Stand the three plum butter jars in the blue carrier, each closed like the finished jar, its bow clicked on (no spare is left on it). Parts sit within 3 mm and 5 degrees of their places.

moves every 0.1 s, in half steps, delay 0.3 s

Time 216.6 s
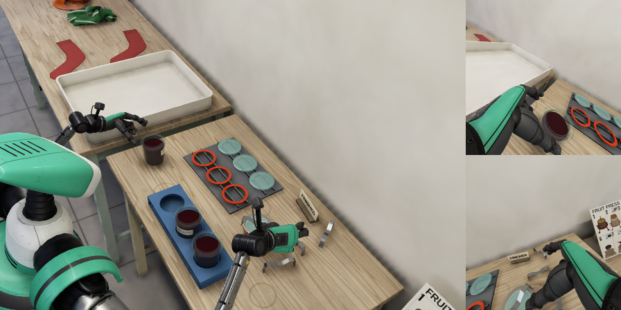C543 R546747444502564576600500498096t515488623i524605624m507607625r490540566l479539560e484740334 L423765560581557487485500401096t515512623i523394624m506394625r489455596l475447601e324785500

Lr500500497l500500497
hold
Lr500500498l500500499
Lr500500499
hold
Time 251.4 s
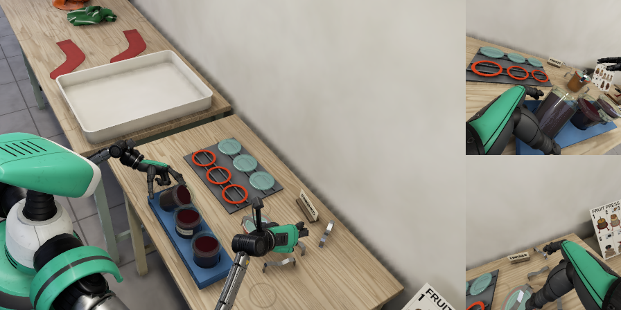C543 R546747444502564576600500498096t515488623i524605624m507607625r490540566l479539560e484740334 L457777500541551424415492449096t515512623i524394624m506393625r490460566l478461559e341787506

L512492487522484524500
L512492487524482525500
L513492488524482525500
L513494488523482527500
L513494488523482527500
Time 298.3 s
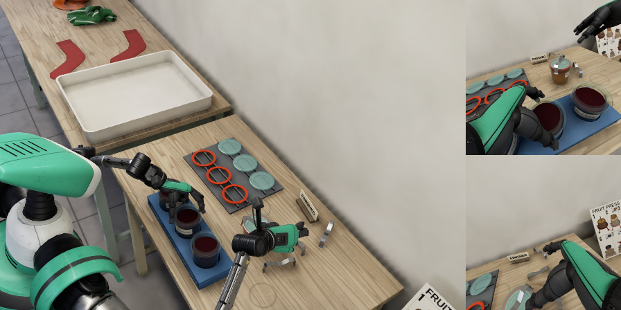C543 R546747444502564576600500498096t515488623i524605624m507607625r490540566l479539560e484740334 L476769468521590461411500453088t513504625i524400625m506402626r490457556l478458551e382765521

hold
hold
hold
hold
hold
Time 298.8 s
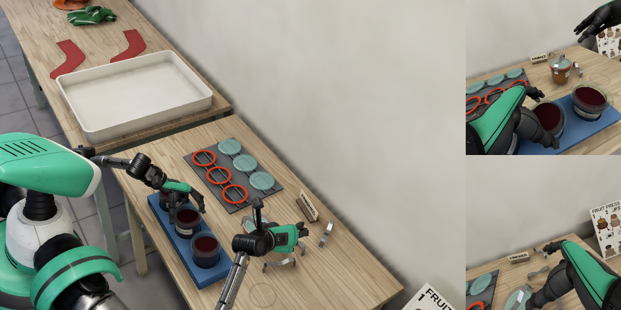C543 R546747444502564576600500498096t515488623i524605624m507607625r490540566l479539560e484740334 L476769468521590461411500453088t515503625i524400625m506402626r490457556l478458551e382765521

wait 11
Lt501491502i499509502
Lt500496501i499504501m500502500
Lt500501500i500499500m500499500
Li500499500
Lt500501500i500499500m500498500
Lt500502499i500499500m500498500
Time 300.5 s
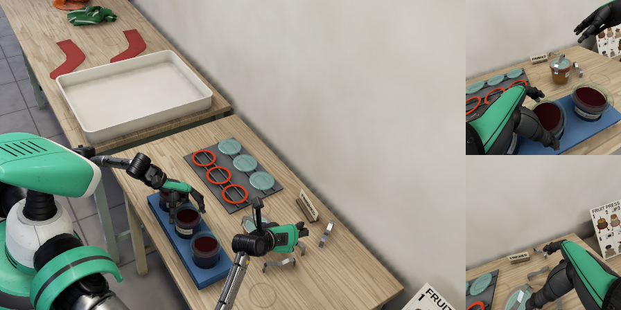C543 R546747444502564576600500498096t515488623i524605624m507607625r490540566l479539560e484740334 L476769468521590461412500453089t515504625i524399625m506402626r490457556l478458551e382765521

L498500499t500503499i500498499m500497500
Li500498500
hold
hold
Lt500502499m500499500r500500503l500501501
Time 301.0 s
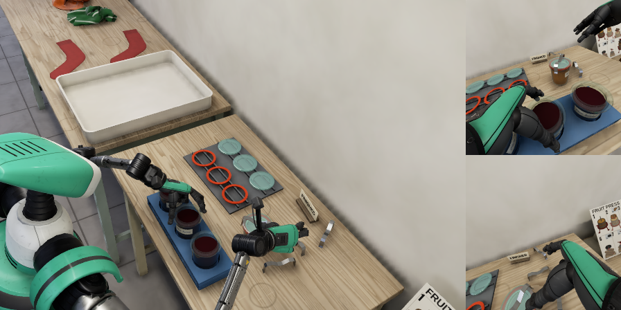C543 R546747444502564576600500498096t515488623i524605624m507607625r490540566l479539560e484740334 L476769468520590461411500454096t515507624i524395624m506397626r490457556l478458551e382765521

Lt500503499m501498499r500500504l501502505
hold
Lm500499500r500500502
Lt500501500r500501502
Lt500502500r500500502l500500502
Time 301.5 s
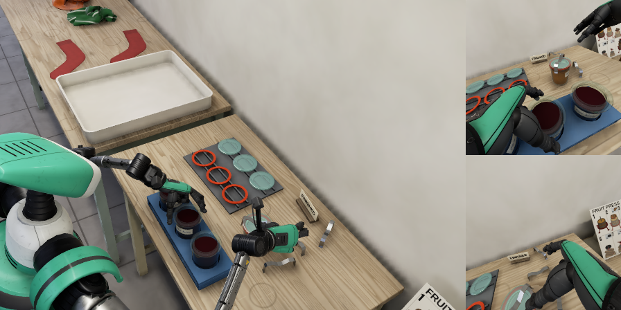C543 R546747444502564576600500498096t515488623i524605624m507607625r490540566l479539560e484740334 L476769468520590461411500454096t515509624i524394624m506395626r490457559l478460554e382766521

Lr500502504l500501502
Ll500501502
Lm500499499r500502503l500500502
hold
Ll501500502
Lr500500501
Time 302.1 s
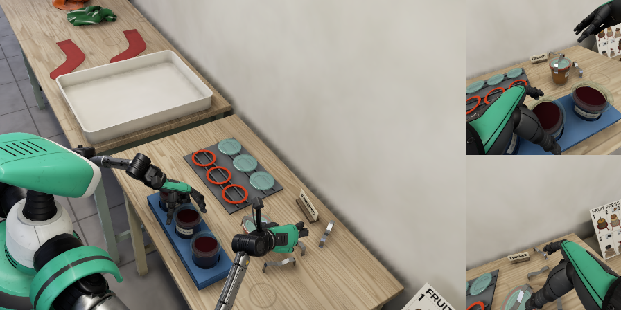C543 R546747444502564576600500498096t515488623i524605624m507607625r490540566l479539560e484740334 L476769468520590461411500454096t515512623i524394624m506394626r490459564l478461557e382766521

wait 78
L502498501
L504498502
L505498504
L505498504
hold
hold
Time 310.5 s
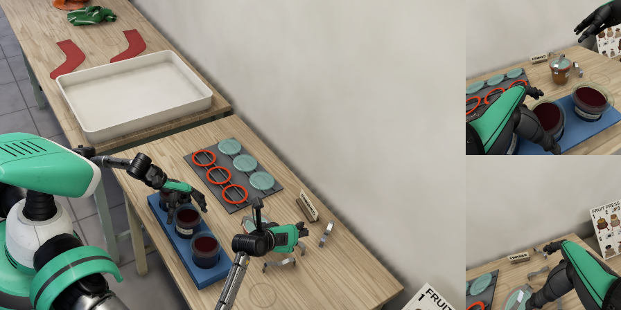C543 R546747444502564576600500498096t515488623i524605624m507607625r490540566l479539560e484740334 L476769468520590461411500454096t515512623i524394624m506393625r490459566l479461560e382765521

L500500500502500501500t500496501i500506501m500504500
Lt500490501i500509501m500509500
Lt500493501m500512500
Lt501499500i500506500m500506500
L500500500t501499502i500502501m500501501
Lt500489504i499506502m500504501r500500499l500500499e498494506
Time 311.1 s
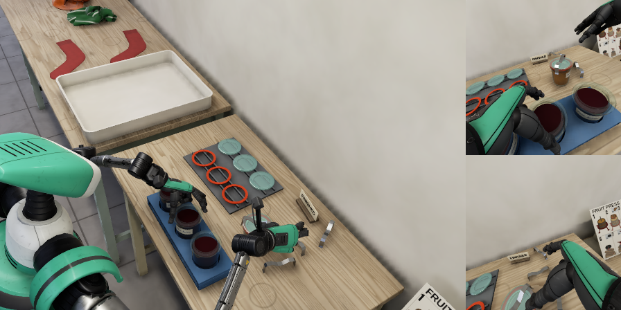C543 R546747444502564576600500498096t515488623i524605624m507607625r490540566l479539560e484740334 L477769469520590462411500454096t515510623i524397625m506395625r490459566l479461560e382765521

Lt500478505i499511502m500510501r500500497l500500497
Lt500471503i499515501m500513499l501500497
Li499515501r500500497
L500496500i499515501r500500497l501499497
L500494500
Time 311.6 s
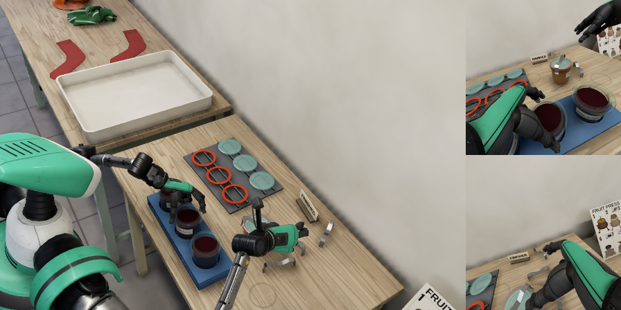C543 R546747444502564576600500498096t515488623i524605624m507607625r490540566l479539560e484740334 L477769469520590462411500454089t515507624i524402626m506404626r490459565l479461559e382764521

L500490500i498515502r500500497
L500486500r500500497l500500498
L500486500
L499488502t502475503m501511500r500499497l500500498
L497490501
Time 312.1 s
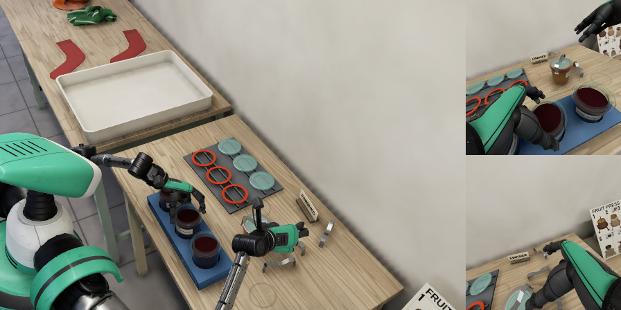C543 R546747444502564576600500498096t515488623i524605624m507607625r490540566l479539560e484740334 L477769469520590462411499454086t514505625i524403625m505405625r490460561l479460555e383764521

hold
Lr500499499l500499499
hold
hold
Li499515501r499499499l500499499
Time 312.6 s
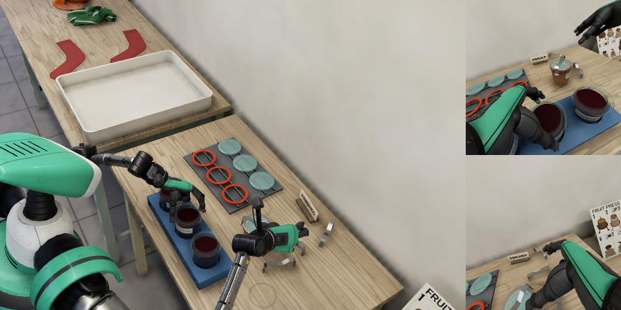C543 R546747444502564576600500498096t515488623i524605624m507607625r490540566l479539560e484740334 L477768469520590462411500454086t513506625i524403626m505405626r490458557l479460552e383764521

L499490502
hold
hold
L498496499
hold
hold
Lt504475503r500499500
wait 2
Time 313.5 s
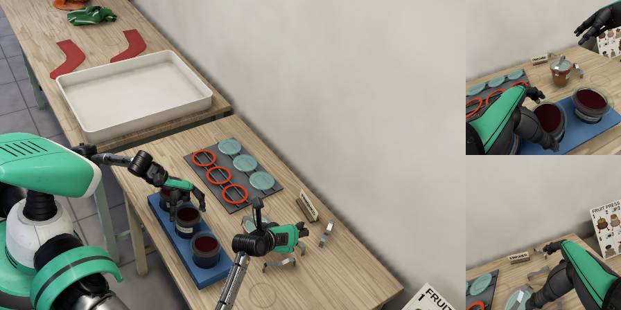C543 R546747444502564576600500498096t515488623i524605624m507607625r490540566l479539560e484740334 L477767469520590462411500454086t513506625i524403626m505406626r490458556l478458551e383763521

hold
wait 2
L497494501498500499500
L496496498
L496498498498500499500
L496500498
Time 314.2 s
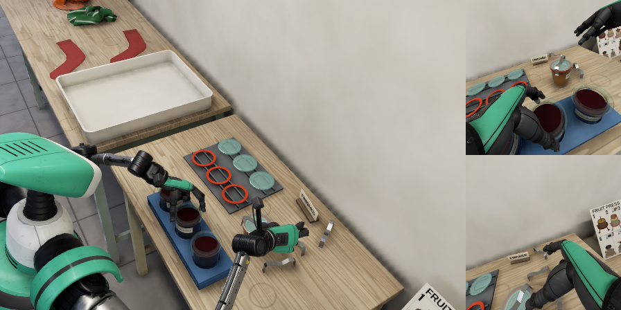C543 R546747444502564576600500498096t515488623i524605624m507607625r490540566l479539560e484740334 L477767469520590462411500454086t514506625i524403626m505406626r490457556l478458551e383763521

hold
hold
L498494499
hold
hold
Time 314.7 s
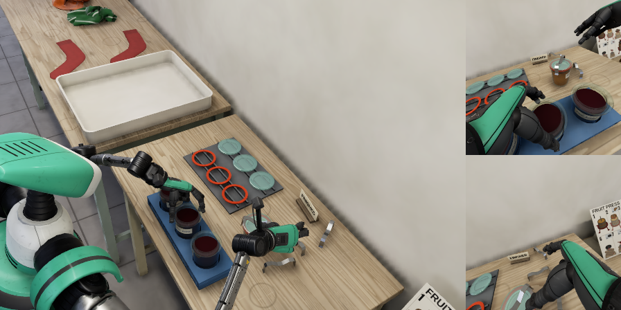C543 R546747444502564576600500498096t515488623i524605624m507607625r490540566l479539560e484740334 L477768468520590460411499453086t514506625i524403626m505406626r490457556l478458551e382764521

hold
Lt502476503i498515501
hold
hold
hold
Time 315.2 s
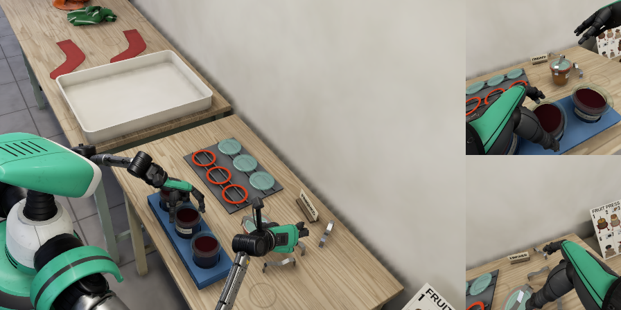C543 R546747444502564576600500498096t515488623i524605624m507607625r490540566l479539560e484740334 L477768468520590460411500454086t514506625i524403626m505406626r490457556l478458551e382764521

hold
L496494498
hold
hold
hold
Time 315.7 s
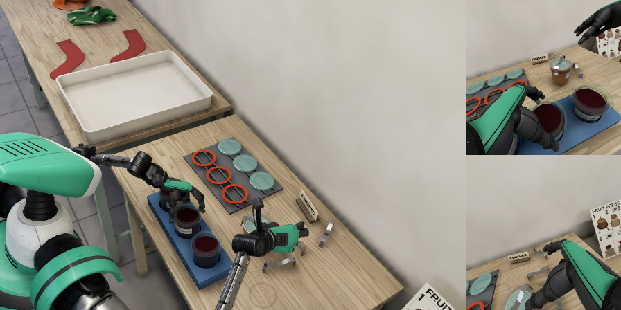C543 R546747444502564576600500498096t515488623i524605624m507607625r490540566l479539560e484740334 L477768468520590460411500454086t514506625i523403625m505406626r490457556l478458551e382764521

hold
hold
hold
hold
hold
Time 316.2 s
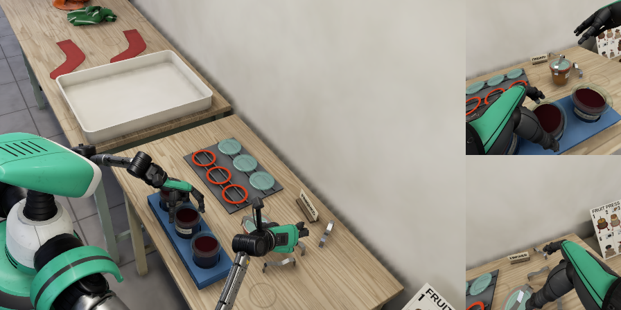C543 R546747444502564576600500498096t515488623i524605624m507607625r490540566l479539560e484740334 L476768468520590460411500454086t514506625i523403625m505406626r490457556l478458551e382764521

hold
hold
hold
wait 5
L499494502496500500500
L499494502494500500500t502477503
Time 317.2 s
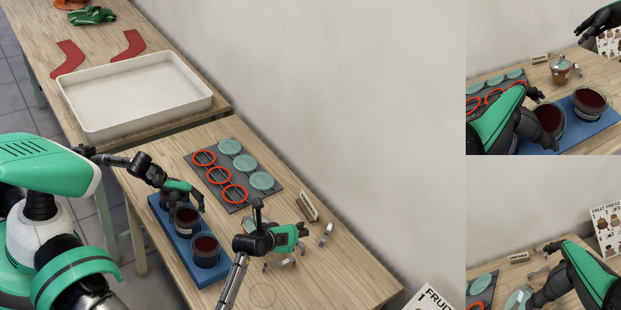C543 R546747444502564576600500498096t515488623i524605624m507607625r490540566l479539560e484740334 L476768468520590460411500454086t514506625i523403625m505406626r490457556l478458551e382764521

L499496502494500498500
L500496500496500498500
hold
hold
hold
hold
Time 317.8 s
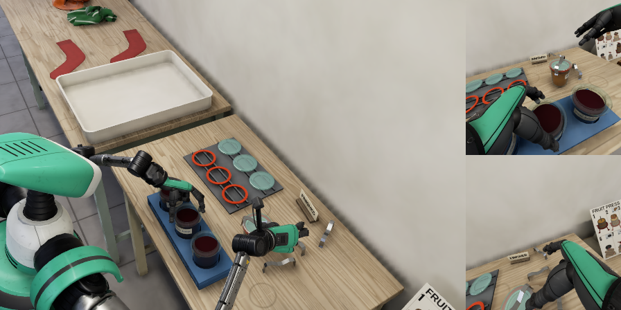C543 R546747444502564576600500498096t515488623i524605624m507607625r490540566l479539560e484740334 L477768468521588457411498454086t513506625i523404625m505406626r490457556l478458551e381765521

L497494501
hold
Lt504478503
hold
hold
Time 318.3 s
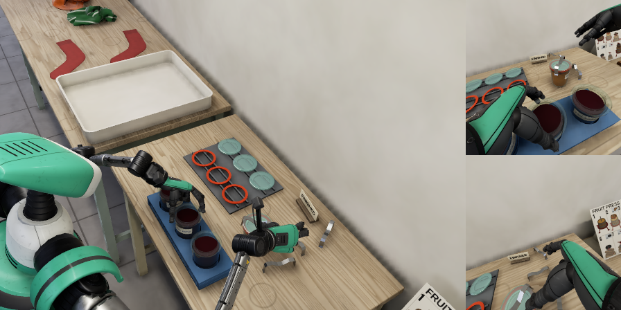C543 R546747444502564576600500498096t515488623i524605624m507607625r490540566l479539560e484740334 L477768468521588457411498454086t513506625i523404625m505406626r490457556l478458551e381765521

hold
hold
hold
hold
hold
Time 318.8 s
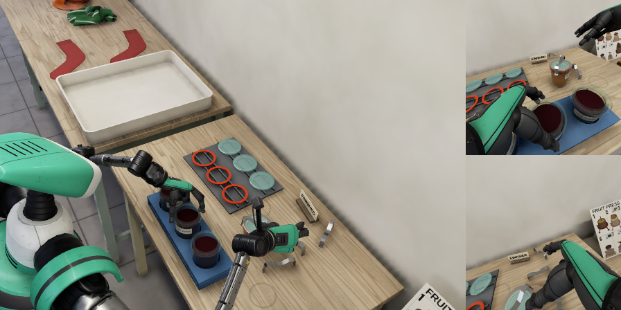C543 R546747444502564576600500498096t515488623i524605624m507607625r490540566l479539560e484740334 L477768468521588457411498454086t514506625i523404625m505406626r490457556l478458551e381765521

hold
hold
L498496499
L498498499
L498498499
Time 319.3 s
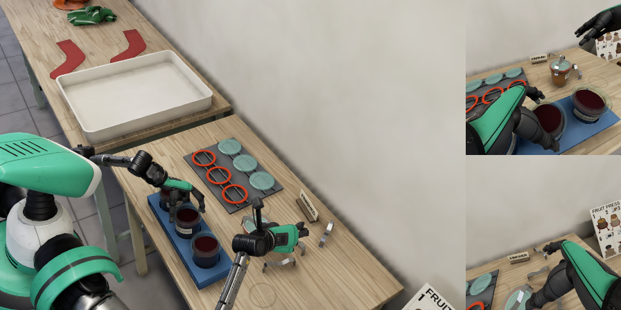C543 R546747444502564576600500498096t515488623i524605624m507607625r490540566l479539560e484740334 L477768468521588457411498454086t514506625i523404625m505406626r490457556l478458551e381765521

L498498499
hold
L498500499t501483503i499512501m501507500
Lt500494501i500504500m500502500
Lt500501500i500499500m500499500
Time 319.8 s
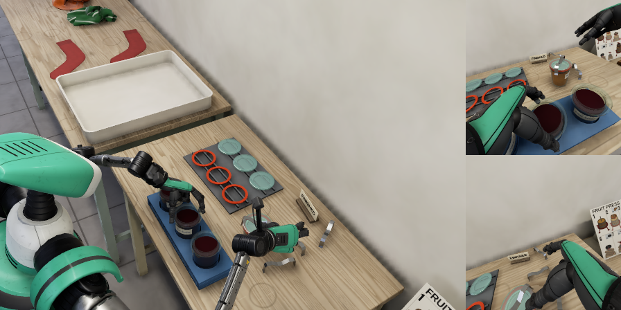C543 R546747444502564576600500498096t515488623i524605624m507607625r490540566l479539560e484740334 L477769468521588457411498454086t514506625i523404625m505406626r490457556l478458551e381765521

Li500498500m500498500
Lt501501500i500497500m500498500
Lt501501500i500497500m500497500
L500500500t501501500i500496500m500492500r500501501l500501501
Lt501502500i500495500m501490500r500500503
Li500495499r500502506l500501504
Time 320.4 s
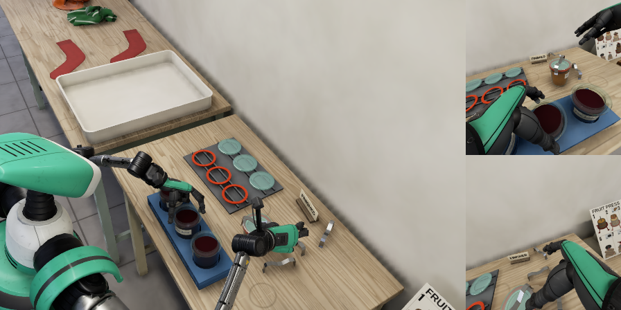C543 R546747444502564576600500498096t515488623i524605624m507607625r490540566l479539560e484740334 L476769468521588457411498454091t513510624i523402625m505405626r490457556l478458551e381766521

Lr500501503
Lt501501500r500502506l501501506
Ll501500503
Lm500500499r500501505l500500503
Lr500500502l500500502
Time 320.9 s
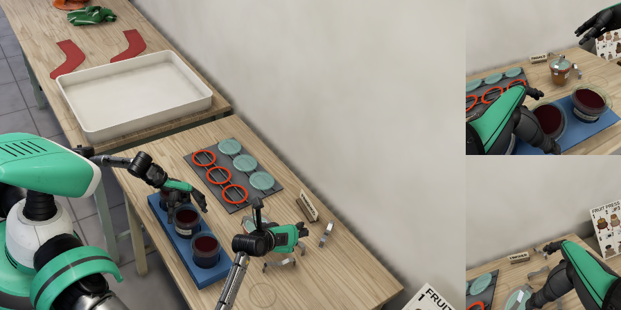C543 R546747444502564576600500498096t515488623i524605624m507607625r490540566l479539560e484740334 L477769468521588457411498454096t514512623i524395625m506394626r490459561l478460554e381766521

Ll501501502
Ll501500501
Ll501500501
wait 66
L501484498
L502466496498498499500
L505442489499490497500
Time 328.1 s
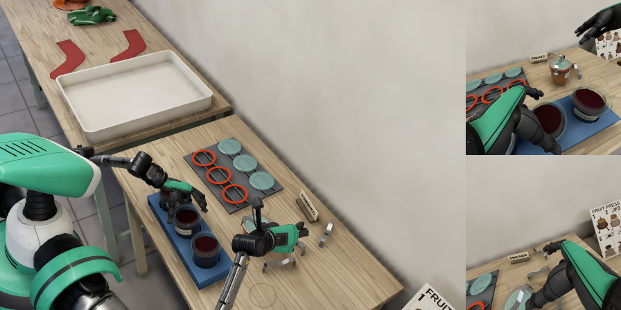C543 R546747444502564576600500498096t515488623i524605624m507607625r490540566l479539560e484740334 L477769468521588457411498454096t515512623i524394624m506394625r490460566l479461560e381766521

L508428480499480497500
L510428476499478497500
L509442478499480497500
L506462485501486498500
L504478491501490498500
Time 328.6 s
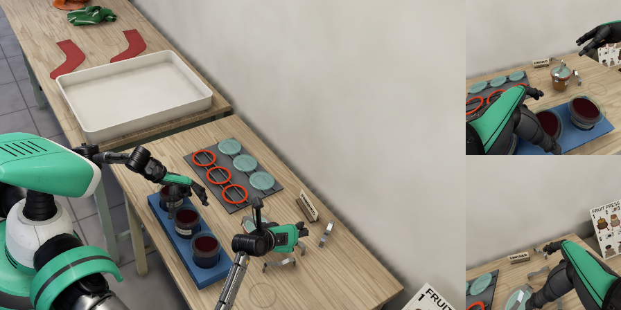C543 R546747444502564576600500498096t515488623i524605624m507607625r490540566l479539560e484740334 L477760467524587457414499449096t515512623i524394624m506394625r490460566l479461560e388762520

L502490496
hold
hold
hold
hold
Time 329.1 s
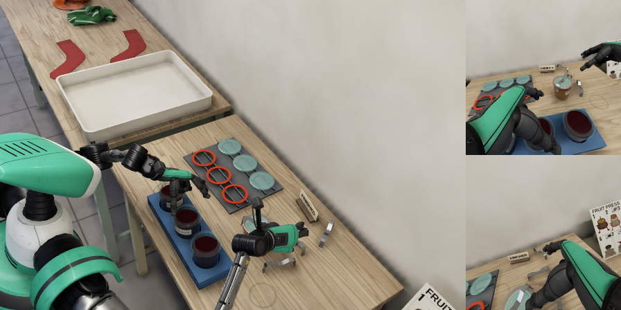C543 R546747444502564576600500498096t515488623i524605624m507607625r490540566l479539560e484740334 L479749462531587461422500438096t515512623i524394624m506394625r490460566l479461560e396757517

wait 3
Lm500502500
L500500500i497500500m499520499
Li494500500m499544486
Li493500500m500555463
Li495500500m501542456
Li497500500m501519467
Lm501505486
Lm500501494
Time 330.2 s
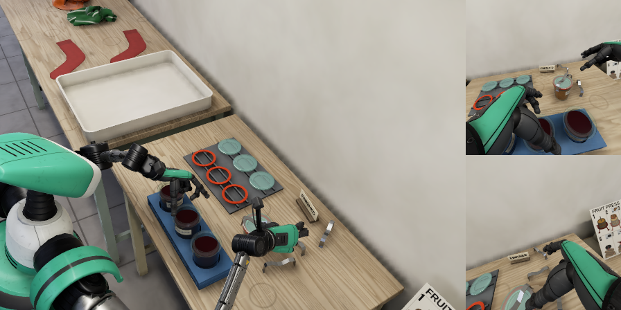C543 R546747444502564576600500498096t515488623i524605624m507607625r490540566l479539560e484740334 L480749463531587461422500438077t515512623i517394624m505447601r490460566l479461560e396757517

Lm500500496
hold
hold
hold
hold
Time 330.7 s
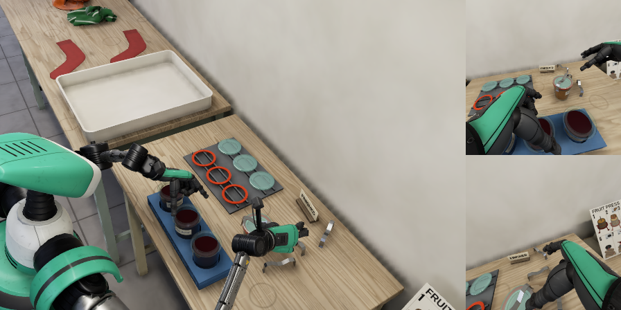C543 R546747444502564576600500498096t515488623i524605624m507607625r490540566l479539560e484740334 L480749463531587461422500438071t515512623i515396624m506457576r490460566l479461560e396757517

hold
L498504514500496500500t500499501i500502501
L500510532500490500500t500493501i500507501e479502513
L500520558499484497500t500488501i500512501e464506520
L500526580499478497500t500486501i500512498
L498532594499472497500i500512492
L501534598498470495500i500512485
L500534600498470495500t500499498i501511485
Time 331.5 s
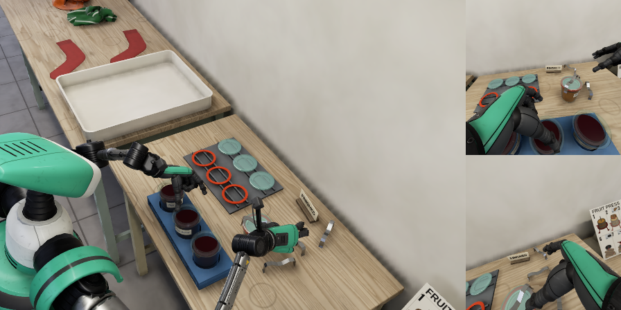C543 R546747444502564577600500498096t515488623i524605624m507607625r490540566l479539560e483740334 L480752471535586463427501431059t515505624i515406625m506456575r490460566l479461560e392757519

L499534601500470496500t500495494i501510490
L499534601500470496500t500490486i501510496e458506513
L500536600499470497500t500489483i501510499e463504511
L500536600499468497500t500491487i500505500e469506507
L500534600500468496500t501491494i501505500e473506502
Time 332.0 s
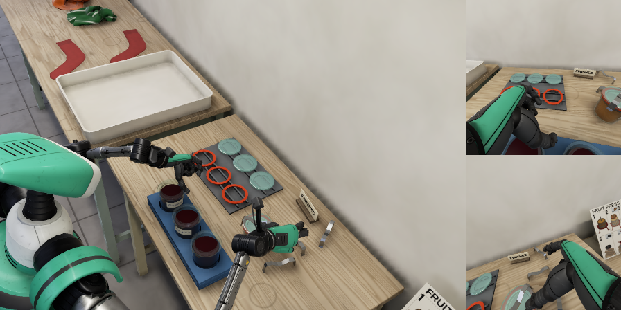C543 R546747444502564577600500498096t515488623i524605624m507607625r490540566l479539560e483740334 L480760495546584472446501416040t516495624i516423609m506456575r490460566l479461560e378762524

L502534600500470496500t501490498i500504500e478506502
L502534600500470496500t501491500i500501500e485506500
L502534600500470496500t500499499i500504499m500500499r500500499l500500499e491506501
L502532600500470496500i500501500r500500501l500501500e496506498
L500534600500468496500t500499500r500500501e502504496
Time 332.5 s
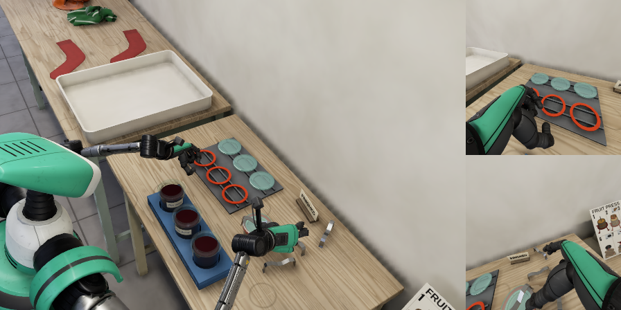C543 R546747444502564577600500498096t515488623i524605624m507607625r490540566l479539560e483740334 L481771525555582486473501404016t517477607i517434608m506457575r490460566l479461560e370763526

L500534600500468496500r500500501
L501534598500470496500t501496500m500500501
L502532594500472496500i500503499r500500499
L503526581500476496500t501494497i501507497m500500498r500500497l500499498
L503520562499480497500t500499499i500502499m500499500r500500499l500499500
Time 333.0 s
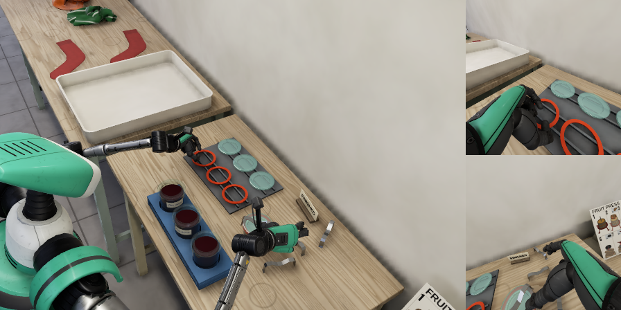C543 R546747444502564577600500498096t515488623i524605624m507607625r490540566l479539560e483740334 L482779549559581500498501400013t517474607i517435608m506457574r490460567l479461560e370765525

L501512539501486498500t500499501i500498501r500500501
L501504520501492498500l500500501
L501500509t500500501m500500501r500500501
hold
hold
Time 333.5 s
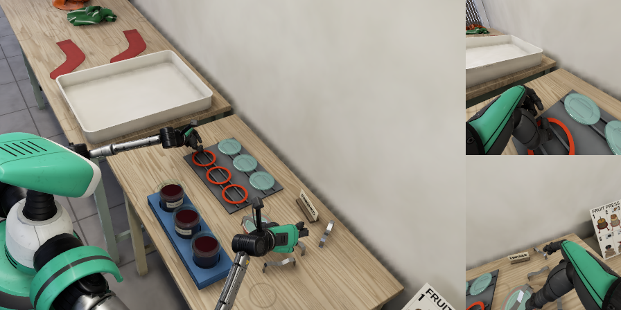C543 R546747444502564576600500498096t515488623i524605624m507607625r490540566l479539560e484740334 L482786569560579511518500402009t517471606i518437607m506456574r490460566l478460559e375765524

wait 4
L500502500
L503510499
L503520497
L504530495e501504498
L504532495
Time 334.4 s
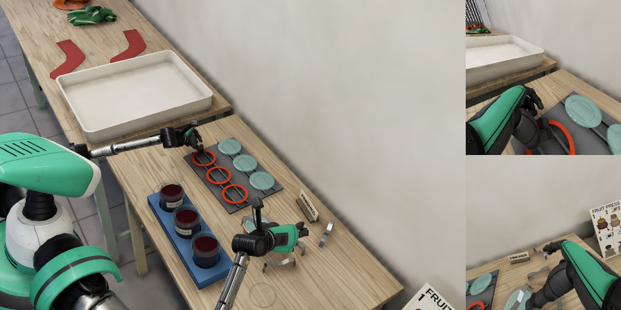C543 R546747444502564576600500498096t515488623i524605624m507607625r490540566l479539560e483740334 L483787570560579512519500402009t517470607i518435608m506456574r490460566l478461560e375765523

L503526499
L500516500
L500508500
hold
hold
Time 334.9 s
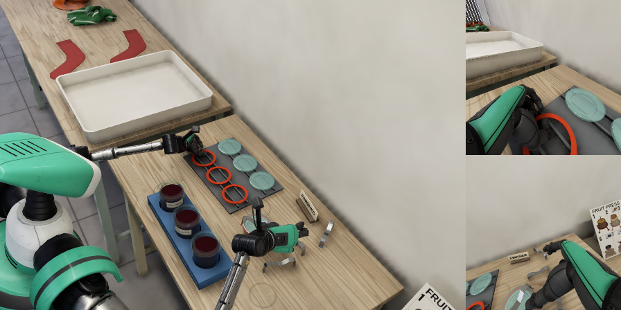C543 R546747444502564576600500498096t515488623i524605624m507607625r490540566l479539560e484740334 L484794569560579512519500402009t517470607i518435608m506456574r490460566l478461560e375767522

Lt500497500i500503500
Lt500495500i500505500
Li500505500
Li500505500
Li500505500
Lt500499500i501505500
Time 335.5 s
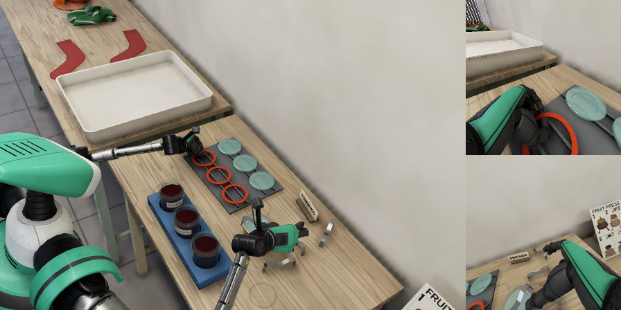C543 R546747444502564576600500498096t515488623i524605624m507607625r490540566l479539560e484740334 L484794569560579512519500402004t517467607i518439608m506456574r490460566l478461560e375767522

Lt500498500i501505500
Lt500497500i501505500
Lt500497500i500504500
Lt500500499i500501499
Lt500498497i500503497m500500498r500500498l501500499
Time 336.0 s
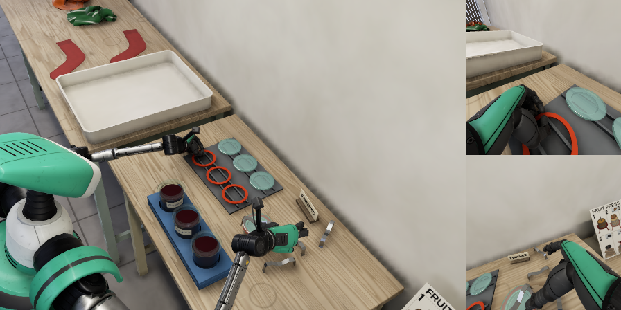C543 R546747444502564576600500498096t515488623i524605624m507607625r490540566l479539560e484740334 L484794569560579512519500402000t517464607i519445608m506456574r490460566l478461560e375767522

Lt501495496i501505496m500500497r500500497l501500497
Lt501497498i501503498m500500497
Lt500498499i500501499m500500497r500500497
Lm500500497r500500497l500500498
Lm500500497
Li500502499r500499498l500499498
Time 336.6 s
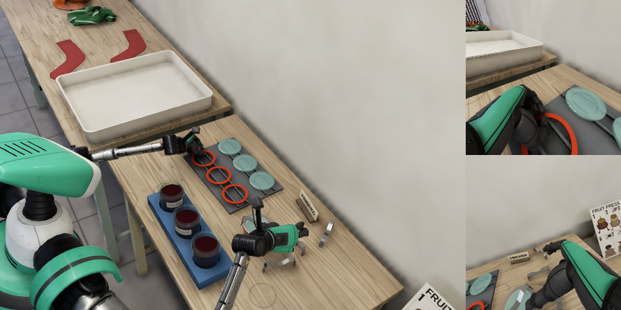C543 R546747444502564576600500498096t515488623i524605624m507607625r490540566l479539560e484740334 L484794569560579512519500402000t518465606i519446607m506456571r490460563l479461557e375767522

hold
L498494499
L499480497
L497462492500502500500
L493440471500512500500
L486426449500524500500
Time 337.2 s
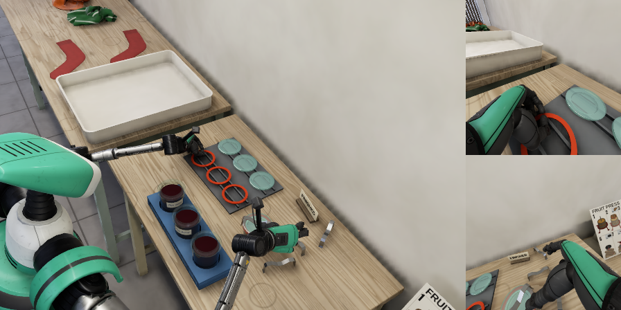C543 R546747444502564576600500498096t515488623i524605624m507607625r490540566l479539560e484740334 L484794569560579512519500402000t517465606i519446607m506456568r490459560l479460554e375767522

L480420433500532500500e460480523
L479418424499534502500t501497499i501503499m500500499e461476521
L481418421499536502500r500499499l500500499e469476518
L481420421500536500500t501496499i501504499m500499498r500499498e474478515
L479430415500538500500t501495498i500504498m500500497l500499498e475482513
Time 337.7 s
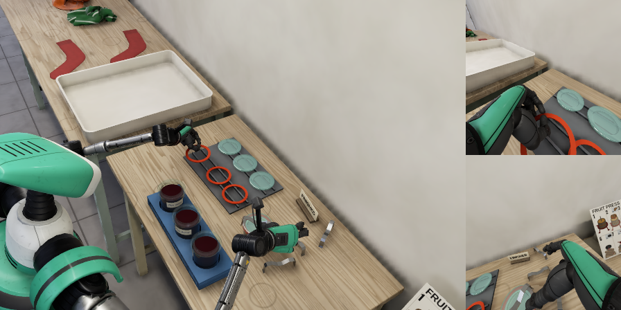C543 R546747444502564577600500498096t515488623i524605624m507607625r490540566l479539560e484740334 L481778559562579503505500400000t517465606i519446607m506456568r490459560l479460554e370764526

L478444407499540502500m500500497r500499498e476484510
L477462398499540502500i501505497m500500497r500499498l500499498
L475484392500540500500i501505497m500499498
L474506390498540499500r499499498
L476518395497536501500
